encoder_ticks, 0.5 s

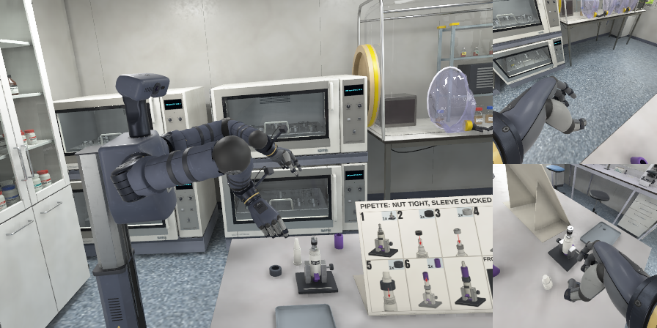R joints 108 30 -124 126 -121 93 -1, 490 -168 1035, 40 15 -90, 31 -95 -2, 26, tips 17 19 107, 16 76 107, 7 43 74, -10 40 66, -22 39 60. L joints 96 37 -95 110 46 -98 150, 610 168 1143, 53 -22 -82, -38 -92 0, 32, tips 15 -14 125, 15 -79 126, 6 -44 74, -9 -41 66, -21 -39 59. Torso joints 776. Base. Camera 358 -1232 1554, 3 97 -25, 100 -6 -8
3276,2387,642,3479,674,3106,2040,26,17,19,107,16,76,107,7,43,74,-10,40,66,-22,39,60,3145,2472,971,3300,2575,935,3750,32,15,-14,125,15,-79,126,6,-44,74,-9,-41,66,-21,-39,59,776,0,0,2048

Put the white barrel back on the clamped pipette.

3222,2346,602,3511,534,3126,2149,26,16,19,107,16,76,107,7,43,74,-10,40,66,-22,39,60,3145,2472,970,3300,2574,935,3750,32,15,-14,125,15,-79,126,6,-44,74,-9,-41,66,-21,-40,58,776,0,0,2048
